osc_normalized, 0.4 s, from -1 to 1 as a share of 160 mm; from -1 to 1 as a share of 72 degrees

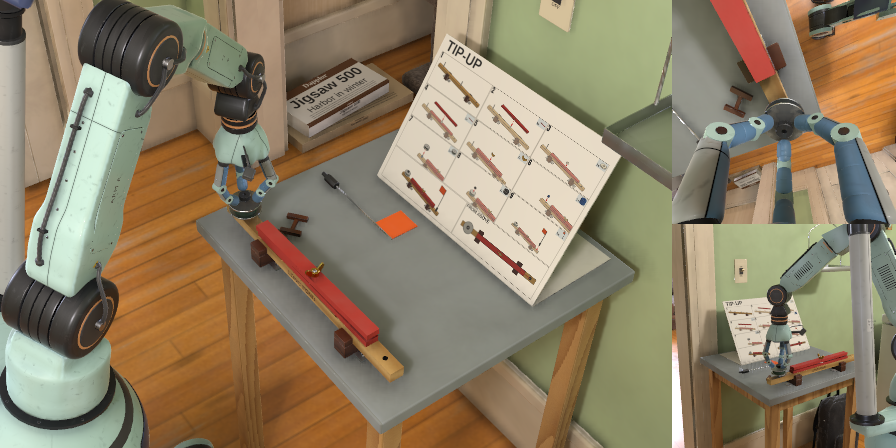R 298 294 97, 0 0 -100, -80 60 0, 29, tips 0 -22 146, 19 11 146, -20 11 146. Base. Camera 1 -1025 1274, 24 69 -68, 94 -33 0

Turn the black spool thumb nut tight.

[0.000, 0.000, 0.002, 0.000, 0.001, 0.661, 0.67, 0.000, 0.036, -0.001, -0.018, -0.012, 0.000, 0.024, -0.018, 0.000, 0.000, 0.000, 0.000]
